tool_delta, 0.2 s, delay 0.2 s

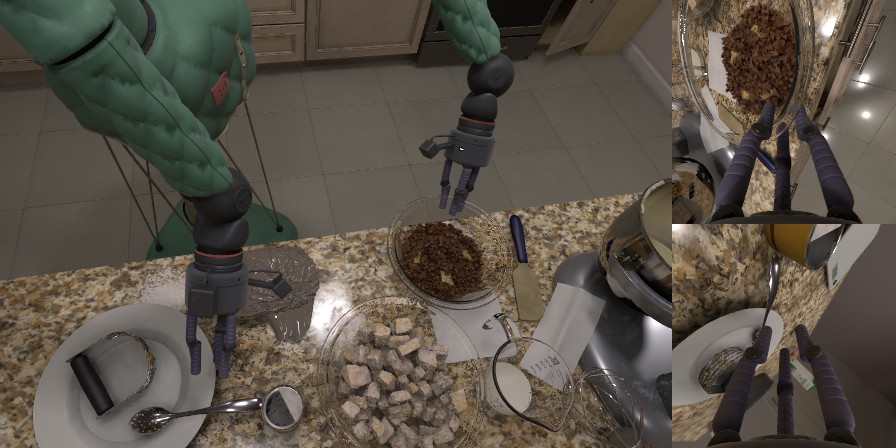R -131 622 124, -6 66 -75, 81 -41 -43, 32. L 280 663 439, -9 82 -57, -76 31 57, 25. Camera 734, 6 86 50, 100 -7 0

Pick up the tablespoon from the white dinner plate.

R534504542487501473500 L500500501500499500476
